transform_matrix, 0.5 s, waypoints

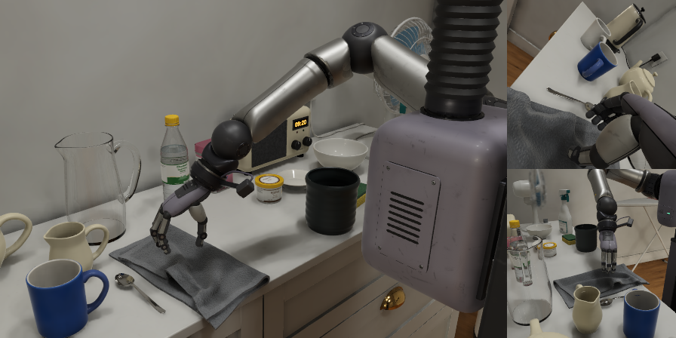R 435 126 74, 0 0 -100, 40 92 0, 44, tips 12 11 104, 18 68 105, 3 68 105, -10 68 103. Camera -201 529 516, 69 -62 -38, -67 -74 0
matrix: -0.917 0.398 -0.002 0.435 0.398 0.917 -0.002 0.126 0.001 -0.003 -1.000 0.074; gripper: 0.044; thumb: 0.012 0.011 0.104; index: 0.018 0.068 0.105; middle: 0.003 0.068 0.105; ring: -0.010 0.068 0.103

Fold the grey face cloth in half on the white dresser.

matrix: -0.732 0.681 0.009 0.491 0.681 0.732 0.010 0.127 0.000 0.014 -1.000 0.041; thumb: 0.013 0.011 0.104; ring: -0.010 0.067 0.103
